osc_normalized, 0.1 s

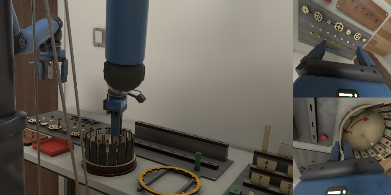R 423 -57 89, 0 0 -100, -99 -13 0, 16. L 565 296 224, 0 0 -100, 0 100 0, 94. Base. Camera -555 -462 455, 93 29 -22, 31 -95 6

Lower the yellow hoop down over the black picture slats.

[0.001, 0.000, 0.014, 0.000, 0.000, 0.000, 0.66, 0.000, 0.000, 0.000, 0.000, 0.000, 0.000, -1.00, 0.000, 0.000, 0.000]
